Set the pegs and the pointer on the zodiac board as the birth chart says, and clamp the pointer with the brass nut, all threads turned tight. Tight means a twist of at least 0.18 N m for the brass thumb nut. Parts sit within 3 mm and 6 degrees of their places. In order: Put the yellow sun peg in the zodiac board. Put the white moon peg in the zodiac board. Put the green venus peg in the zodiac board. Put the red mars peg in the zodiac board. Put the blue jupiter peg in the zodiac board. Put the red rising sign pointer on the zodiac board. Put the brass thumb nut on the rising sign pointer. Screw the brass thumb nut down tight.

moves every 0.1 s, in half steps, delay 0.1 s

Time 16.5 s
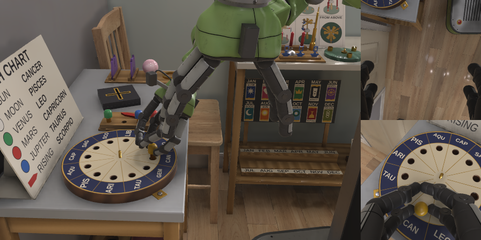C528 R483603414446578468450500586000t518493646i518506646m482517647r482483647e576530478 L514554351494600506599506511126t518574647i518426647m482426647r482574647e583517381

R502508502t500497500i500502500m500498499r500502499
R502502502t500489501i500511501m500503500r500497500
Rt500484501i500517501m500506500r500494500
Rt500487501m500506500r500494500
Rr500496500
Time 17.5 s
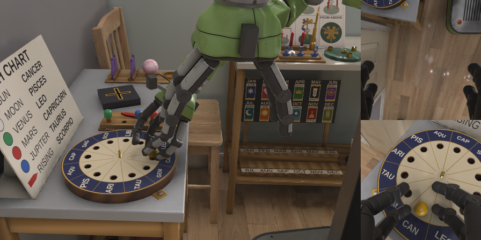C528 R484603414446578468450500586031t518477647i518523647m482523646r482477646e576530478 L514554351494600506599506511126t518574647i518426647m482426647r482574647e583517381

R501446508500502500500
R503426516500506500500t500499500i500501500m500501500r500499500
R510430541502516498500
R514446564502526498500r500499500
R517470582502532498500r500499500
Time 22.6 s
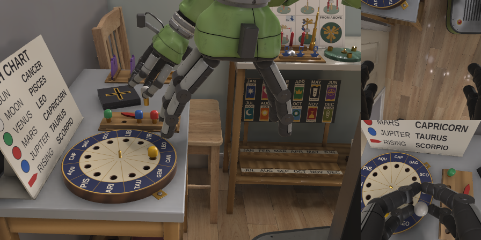C528 R475579434442581493488499599000t518494646i518507646m482517646r482483647e574524479 L514554351494600505599506511126t518574647i518426647m482426647r482574647e583517382

R445498411498476502500
R448502408499476504500
R448512410497476505500
R451524414495476507500
R460546430497480507500
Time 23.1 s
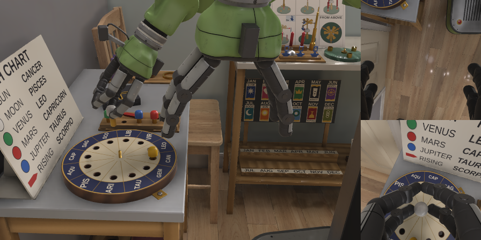C528 R462580412443580482470500595000t518494646i518507646m482517646r482483646e560521468 L514554351494600505599506511126t518574647i518426647m482426647r482574647e583517382

R475570454497486505500
R490574478
R499560496498498502500
R505534503
R505516505
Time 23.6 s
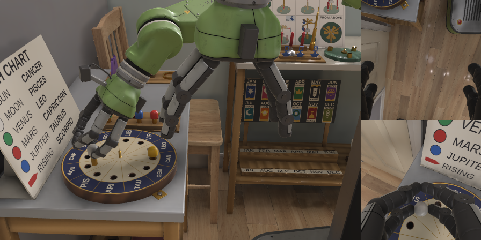C528 R455596400443578475460499592000t518494646i518507646m482517646r482483646e550521459 L514554351494600506599506511126t518574647i518426647m482426647r482574647e583517382

hold
hold
hold
R502508502
R502516502
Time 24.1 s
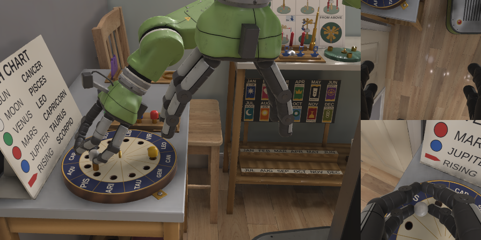C528 R455597400442578475460500592000t518494646i518507646m482517646r482483646e550521459 L514554351494600506599506511126t518574647i518426647m482426647r482574647e583517382

R503520504
R503516504
hold
R502500502
hold
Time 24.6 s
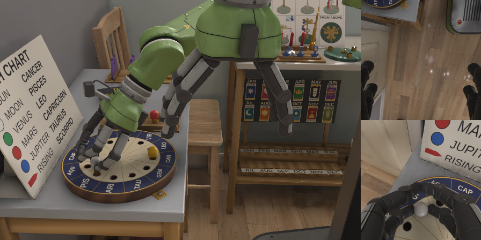C528 R456601400442578475460500592000t518494646i518507646m482517646r482483646e549521458 L514554351494600506599506511126t518574647i518426647m482426647r482574647e583517382

hold
R500498502
R500502502
R500506502
R502510502
R502512502
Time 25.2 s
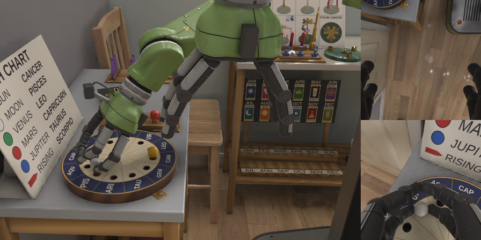C528 R455603400442578475460500592000t518494646i518507646m482517646r482483646e548521458 L514554351494600506599506511126t518574647i518426647m482426647r482574647e583517382

R503510504t500500499i500498499m500496499r500504499
Rt500493500i500505500m500500499r500500499
Rt500486501i500513501m500505500r500495500
R502498502t500485501i500515501m500506500r500494500
R502498502m500506500
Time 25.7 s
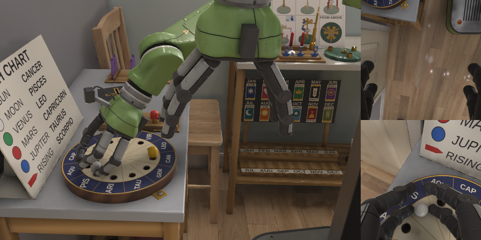C528 R455604400442578475460500592020t518481647i518517647m482520646r482480646e547521457 L514554351494600506599506511126t518574647i518426647m482426647r482574647e583517382

Ri500506500m500503500
hold
hold
R502488502
R502472502
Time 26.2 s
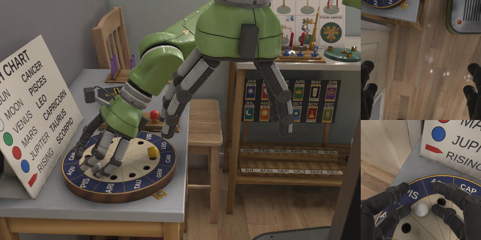C528 R455603400442578475460500592030t518477647i518523647m482523646r482477646e548521458 L514554351494600506599506511126t518574647i518426647m482426647r482574647e583517382

R501448508
R500422520500504500500
R499420547500510498500t500498500i500502500m500501500r500499500
R497442580499518496500
R495470603501524494500t500499500r500499500
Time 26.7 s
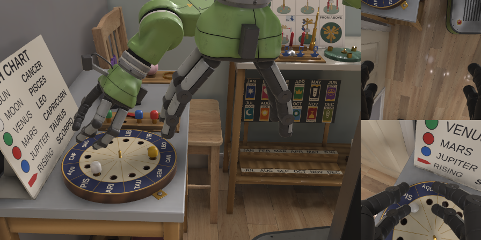C528 R455588407442578477464500593032t518476647i518523647m482523646r482477646e553521463 L514554351494600506599506511126t518574647i518426647m482426647r482574647e583517382

R493488615501526494500m500501500
R494496617501528496500e517502537
R494500619502528498500
R494498617502528500500
R496502617502528498500
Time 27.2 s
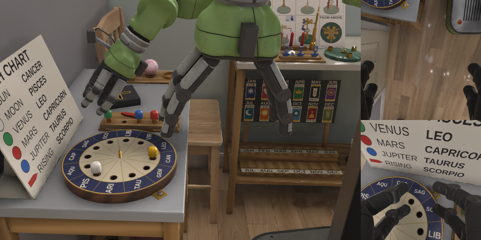C528 R453586440441581493489501599033t518476647i518525647m482524646r482476647e559523476 L514554351494600506599506511126t518574647i518426647m482426647r482574647e583516382

R494508607502526500500
R495524594502522500500 L502498502
R498536567502516502500
R500542533
R501532508
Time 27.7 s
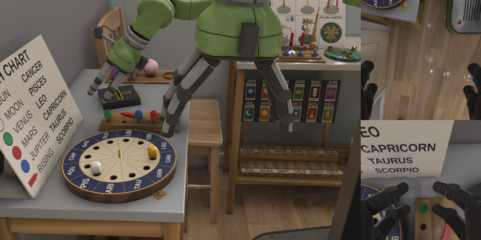C528 R452593460441581503506500600033t518476647i518525647m482525646r482476647e561526480 L514554352494600505599506511126t518574647i518426647m482426647r482574647e583516382

R500514500
hold
R502498500500500500500
hold
R502504500
R502514500
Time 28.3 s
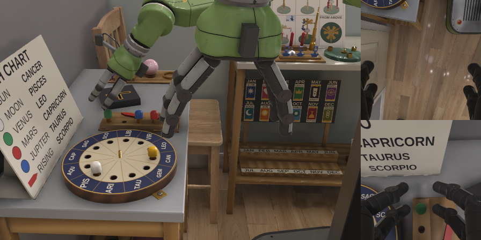C528 R452595460441581503506500600033t518476647i518525647m482525646r482476647e560526480 L514554351494600506599506511126t518574647i518426647m482426647r482574647e583516382

R502524500
R502528502
R502528502
R502526502
R502518500
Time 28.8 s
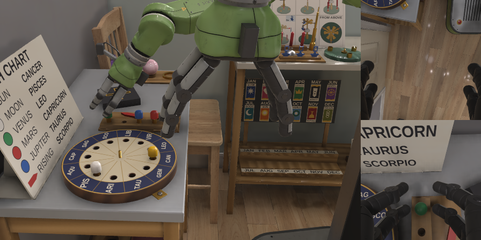C528 R451602460441581504506500600033t518476647i518525647m482525646r482476647e558527480 L514554351494600506599506511126t518574647i518426647m482426647r482574647e583516382

hold
R502500502
hold
Rt500505500i500495500m500495500r500505500
hold
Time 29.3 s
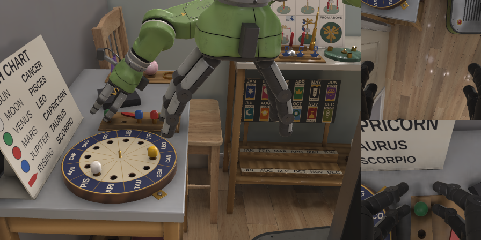C528 R452604460441581503506500600031t518477647i518524647m482524646r482477647e558528480 L514554351494600506599506511126t518574647i518426647m482426647r482574647e583516382

Rt500505500i500495500r500505500
Rt500505500i500495500m500495500r500505500
Rt500505500i500495500m500495500r500505500
Rt500505500i500495500m500495500r500505500
Rt500505500i500495500m500499500r500501500
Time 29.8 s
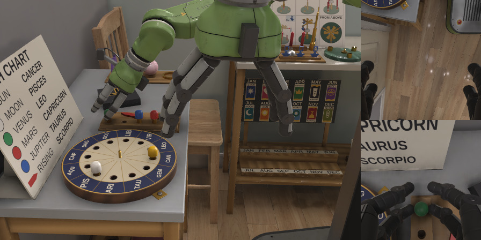C528 R452604460441581503506500600015t518485647i518516647m482518647r482483647e558527479 L514554351494600506599506511126t518574647i518426647m482426647r482574647e583516382

Rt500505500i500495500m500501500
Rt500505500i500495500
Rt500505500i500494500
Rt500505500i500494500m500499500
Rt500505500i500494500
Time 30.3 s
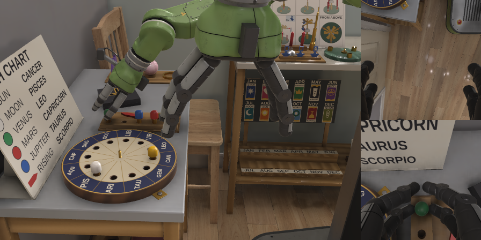C528 R452604460441581503506500600000t518493647i518508647m482519647r482483647e558527479 L514554351494600506599506511126t518574647i518426647m482426647r482574647e583516382

Rt500502499i500497498m500495498r500505498
Rt500504497i500492496m500490497r500510497
R502490500t500502498i500496497m500494498r500506498
R502474500
R502450500500502500500
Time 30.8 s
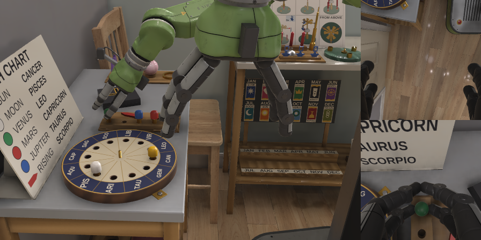C528 R452602460441581503506500600000t518494646i518507646m482517647r482484647e559527480 L514554351494600506599506511126t518574647i518426647m482426647r482574647e583516382

R506426497500504500500
R515414485500512498500
R529416470499522496500
R539434458499530494500
R542458451499536494500
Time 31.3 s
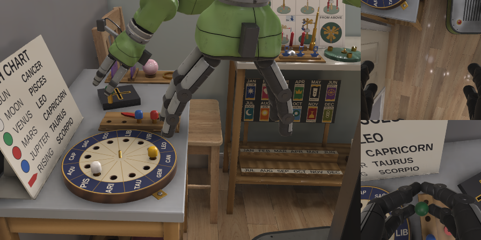C528 R456584456443582509517500599000t518494646i518507646m482517647r482484647e562524479 L514554352494600506599506511126t518574647i518426647m482426647r482574647e583516382

R543480449499538494500
R545492449499538494500
R546496451499538496500
R546498451500538498500
R548500450502538500500
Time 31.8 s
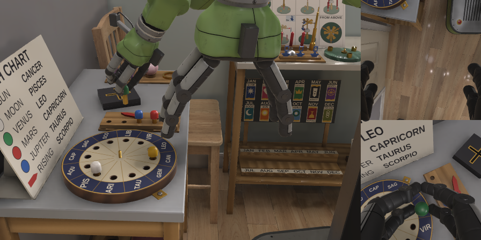C528 R468580442453584528552500586000t518494646i518507646m482517647r482484647e561520468 L514554351494600506599506511126t518574647i518426647m482426647r482574647e583516382

R546500451502538502500
R546508451505538503500
R544518451505536503500
R539540458503532504500
R529564468503524504500
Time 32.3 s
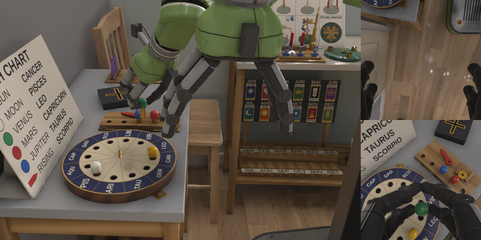C528 R480584429463581545577500564000t518494646i518507646m482517647r482484647e556517455 L514554351494600505599506511126t518574647i518426647m482426647r482574647e583516382

R519570482500514502500
R509556494
R504534501
R503514504
hold
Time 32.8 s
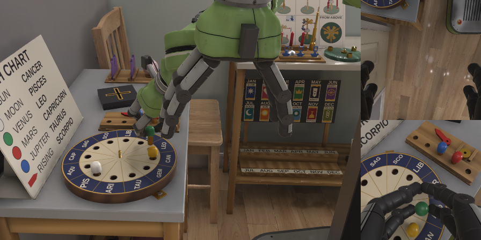C528 R482597427465581547581500559000t518494646i518507646m482517647r482484647e553518450 L514554351494600506599506511126t518574647i518426647m482426647r482574647e583516382

R502498502500500500500
hold
hold
hold
hold
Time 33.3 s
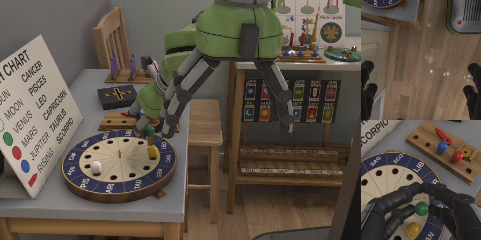C528 R482597426465581548581500559000t518494646i518507646m482517647r482484647e553518449 L514554351494600506599506511126t518574647i518426647m482426647r482574647e583516382

R501506504
R500516502
R500520502
R502516500
R502510502
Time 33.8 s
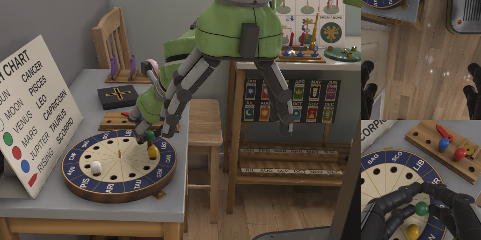C528 R482601427465581548581500559000t518494646i518507646m482517647r482484647e552518448 L514554351494600506599506511126t518574647i518426647m482426647r482574647e583516382

hold
hold
hold
hold
R502504502
R502510502
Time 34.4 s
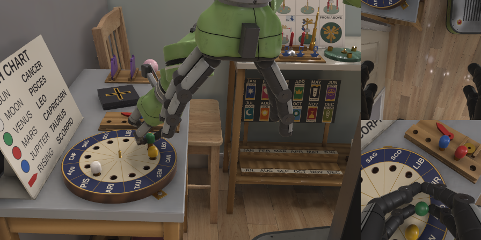C528 R482602427465581548581500559000t518494646i518507646m482517647r482484647e552518448 L514554351494600506599506511126t518574647i518426647m482426647r482574647e583516382

R502512502
R502510502
R502506502t500497500i500501500m500497499r500502499
Rt500489501i500510501m500502500r500497500
Rt500484501i500515501m500505500r500494500
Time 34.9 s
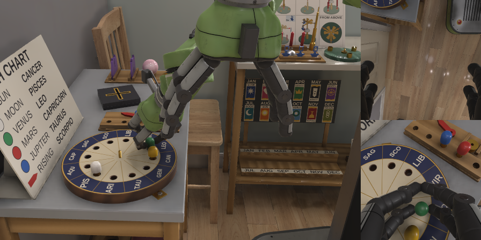C528 R482604426465581548581500559003t518490646i518509646m482518647r482483647e551517447 L514554351494600506599506511126t518574647i518426647m482426647r482574647e583516382

Rt500487500i500514500m500506500r500493500
Rm500504500r500495500
Ri500504500
hold
R501496504
R501480504
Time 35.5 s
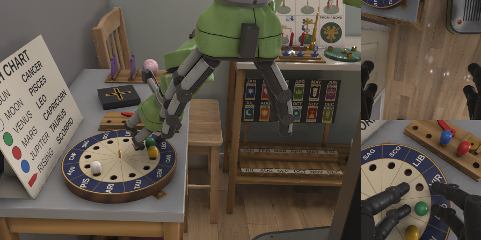C528 R482604426465581548581500559030t518477646i518523647m482523647r482477647e551517447 L514554351494600506599506511126t518574647i518426647m482426647r482574647e583516382

R503462504
R502438510498492500500
R502424520498484498500t500498500i500502500m500501500r500499500
R503434536498476498500
R503454548498468498500m500501500
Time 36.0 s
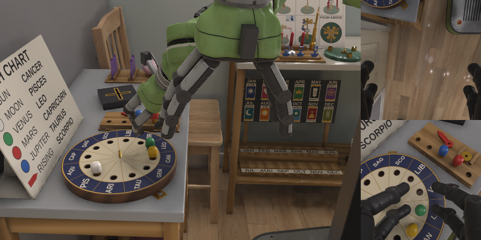C528 R482591429462582543576501565032t518476646i518524647m482523647r482476647e559520457 L514554351494600506599505511126t518574647i518426647m482426647r482574647e583516382

R504476554500462498500
R502486553500460498500
R500496553500460500500
R502498553498462502500
R504500552501462506500
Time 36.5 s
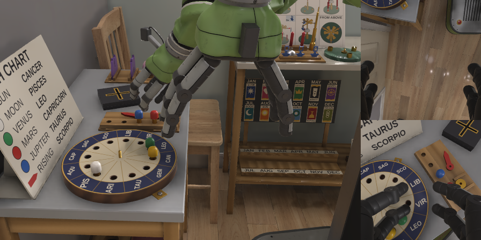C528 R482586441451583527549501587034t518475646i518525647m482524647r482476647e573526475 L514554351494600506599506511126t518574647i518426647m482426647r482574647e583516382

R504498552501462508500
R504500552503462507500
R501502551504462509500
R503518548504464509500
R502532542504470509500
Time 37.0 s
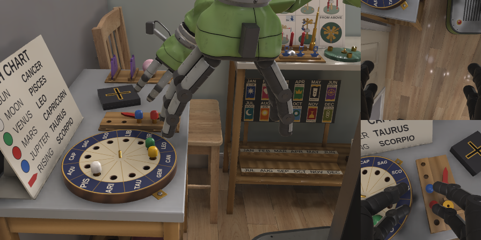C528 R482587454440579509517501599034t518475646i518525647m482524647r482476647e587528488 L514554352494600506599506511126t518574647i518426647m482426647r482574647e583516381

R503540526503482506500
R502538510
R502524502
R502510500
hold
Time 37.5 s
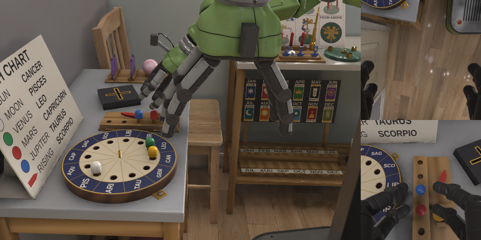C528 R482595458437577504506500600034t518475646i518525647m482524647r482476647e589530489 L514554351494600506599506511126t518574647i518426647m482426647r482574647e583516381

hold
R502508502
R500518502
R500528500
R502532500
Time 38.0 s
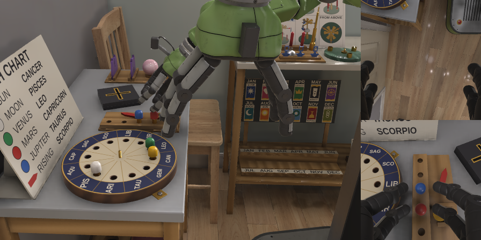C528 R481597458436577504506500600034t518475646i518525647m482524647r482476647e589531489 L514554352494600506599506511126t518574647i518426647m482426647r482574647e583516382

R502528500
R502522502
R502512502
R502504502
hold
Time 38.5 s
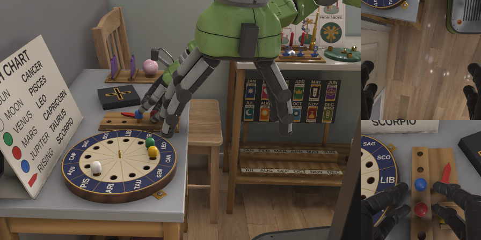C528 R482604458437577504506500600034t518475646i518525647m482524647r482476647e588532488 L514554351494600506599506511126t518574647i518426647m482426647r482574647e583516382

Rt500502500i500497500m500497500r500503500
Rt500504500i500495500m500495500r500505500
Rt500504500i500495500m500495500r500505500
Rt500504500i500495500m500495500r500505500
Rt500504500i500495500m500495500r500505500
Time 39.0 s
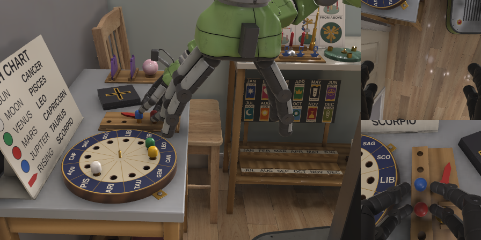C528 R482604458437577504506500600024t518480646i518520647m482519647r482481647e588532488 L514554351494600506599506511126t518574647i518426647m482426647r482574647e583516382

Rt500504500i500495500m500495500r500505500
Rt500504500i500495500m500498500r500502500
Rt500504501i500495500m500500499r500500499
Rt500504500i500495500m500500499r500500499
Rt500505500i500495500
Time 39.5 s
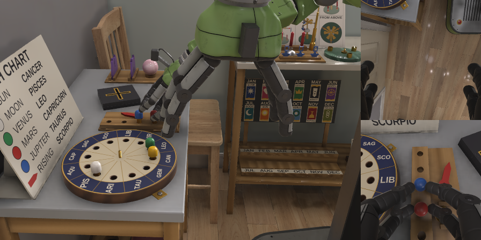C528 R482604458437577504506500600011t518486647i518513647m482518647r482482647e588532488 L514554352494600506599506511126t518574647i518426647m482426647r482574647e583516382

Rt500506500i500495500
Rt500505500i500495500
Rt500505500i500494500
Rt500501499i500498499m500498499
Rt500503498i500494497m500493498r500507498
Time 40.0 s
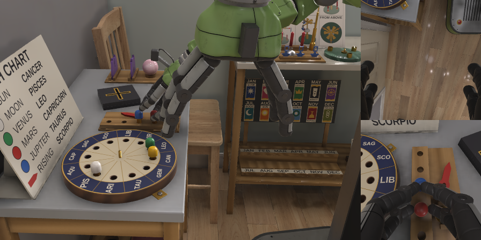C528 R482604458437577504506500600000t518492647i518507647m482518646r482482646e588532488 L514554351494600506599506511126t518574647i518426647m482426647r482574647e583516382

Rt500507496i500490494m500488496r500512496
Rt500508496i500488494m500487495r500513495
Rt500502500i500497499m500496499r500504499
Rt500501500i500498499
Ri500498499
hold
hold
Rt500502499
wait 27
R502496500
R502484500
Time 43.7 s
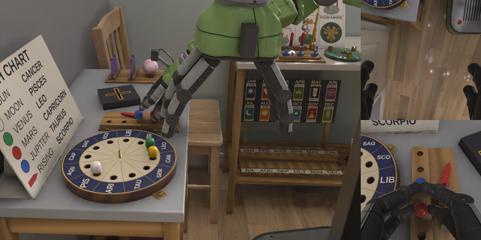C528 R482604458437577504506500600000t518493646i518506646m482516646r482483646e588532488 L514554352494600506599506511126t518574647i518426647m482426647r482574647e583516382

R502466500
R500442500
R495422495500498500500
R481412477500494500500
R466420458500488500500
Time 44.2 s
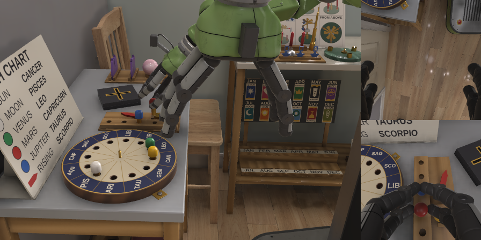C528 R481590457436577503505500600000t518493646i518506646m482516646r482483646e588529488 L514554352494600506599506511126t518574647i518426647m482426647r482574647e583516382

R448444441500484498500
R438468428500482498500
R434486421500480500500
R434494421500480500500
R434498421500480500500
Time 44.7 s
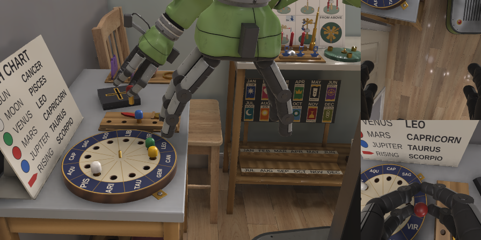C528 R466580439437578494490499599000t518493646i518506646m482516646r482483647e571526479 L514554351494600505599506511126t518574647i518426647m482426647r482574647e583516382

R435500423498480500500
R439512424498480502500
R444530431498480502500
R460556451498486502500
R476570472498492500500e454488472 Le498502498
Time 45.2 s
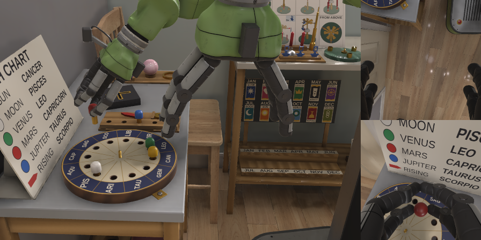C528 R449584419439577483473499596000t518493646i518506646m482516646r482483647e552521467 L514554351494600505599506511126t518574647i518426647m482426647r482574647e583516382

R494566491e470496483
R500544500e484500491
R505524503e493504497
Re496500499
hold
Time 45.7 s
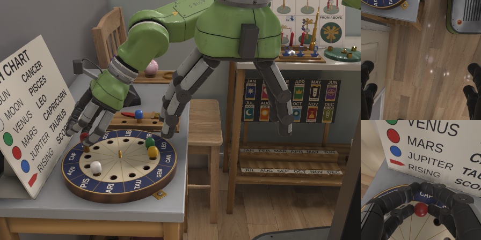C528 R447596417439577481471500596000t518493646i518506646m482516646r482483647e548521465 L514554351494600506599506511126t518574647i518426647m482426647r482574647e583517382

hold
hold
hold
hold
hold
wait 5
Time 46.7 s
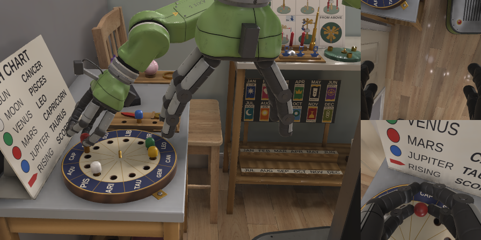C528 R447597417439577481471500596000t518493646i518506646m482516646r482483647e548521465 L514554351494600506599506511126t518574647i518426647m482426647r482574647e583517382

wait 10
R503508504
R503518504
R502520502
R500516502
R500508502
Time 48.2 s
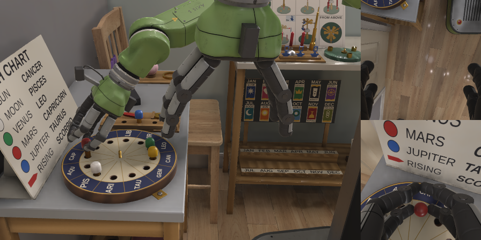C528 R447600417439577481471500596000t518493646i518506646m482516646r482483647e547521464 L514554351494600506599506511126t518574647i518426647m482426647r482574647e583517382

hold
R502498502
hold
hold
hold
hold
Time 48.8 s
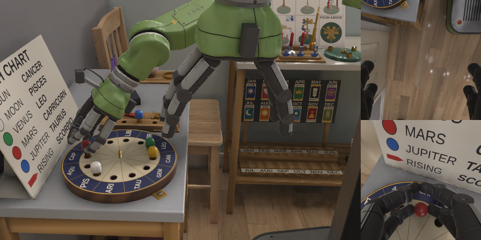C528 R447601417439577481471500596000t518493646i518506646m482516646r482483647e546521464 L514554351494600506599506511126t518574647i518426647m482426647r482574647e583517382

hold
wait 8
R502502502
R502508502
R502512502
R502512502
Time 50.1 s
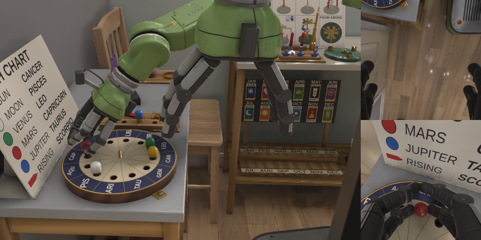C528 R447602417439577481471500596000t518493646i518506646m482516646r482483647e546521464 L514554351494600506599506511126t518574647i518426647m482426647r482574647e583517382

Rt500498500i500502500m500499499r500502499
R502500502t500490501i500510501m500503500r500498500
Rt500485500i500516500m500506500r500495500
Rm500506500r500494500
Rt500493500i500509500r500496500
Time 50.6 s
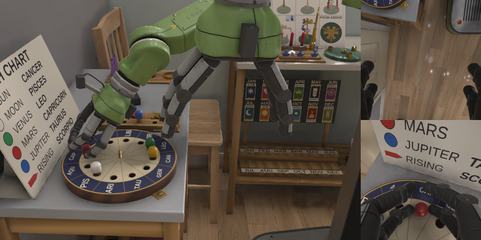C528 R447604417439577481471500596020t518481647i518517646m482520646r482480646e545521463 L514554351494600506599506511126t518574647i518426647m482426647r482574647e583517382

Rm500502500
hold
R500496502
R502484502
R503468504
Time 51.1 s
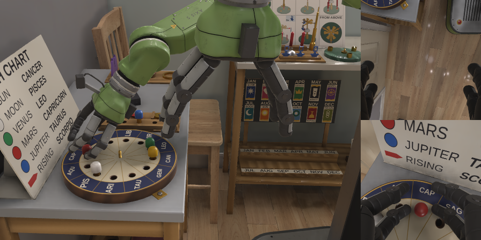C528 R447603417439577481471500596030t518477647i518522646m482523646r482477646e546521464 L514554351494600506599506511126t518574647i518426647m482426647r482574647e583517382

R505446507
R509428515500502500500t500498500i500502500m500501500r500498500
R523428538500510500500
R538444562500516498500t500499500
R548470581500520498500
